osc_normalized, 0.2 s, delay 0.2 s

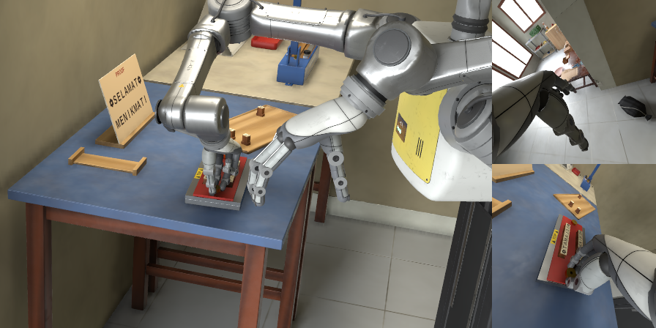R 468 -221 43, 0 -1 -100, -54 -84 0, 16, tips 16 34 134, 26 68 135, 6 65 134, -11 47 60. L 446 401 332, 0 0 -100, -100 0 0, 104, tips 9 10 133, 25 -112 135, 6 -113 135, -11 -113 131. Base. Camera 723 1406 815, -18 -90 -40, -98 15 9

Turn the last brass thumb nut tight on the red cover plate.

[0.006, 0.000, -0.005, 0.005, -0.001, -0.658, 0.97, 0.000, 0.000, 0.000, 0.004, -0.006, -0.004, 0.006, 0.004, 0.000, 0.000, 0.000, 0.000, 0.000, -0.002, 0.001, 0.000, 0.000, 0.000, -1.00, 0.000, 0.000, 0.000, 0.000, 0.000, 0.000, 0.000, 0.000, 0.000, 0.000, 0.000, 0.000, 0.000, 0.000, 0.000]
